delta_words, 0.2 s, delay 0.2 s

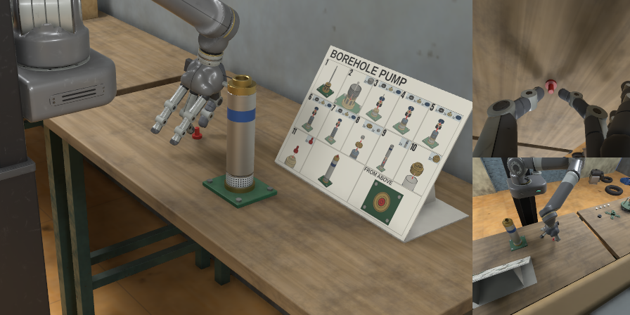R -83 764 1764, -17 98 12, -59 0 -81, 26, tips 0 -26 175, 30 124 157, 0 24 178, -30 124 157. Base. Camera 806, 1 44 90, 100 -2 0

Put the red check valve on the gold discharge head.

R down 4 tipaway 0 close 1t500502500i500500500m500498500r500500500 B500500500
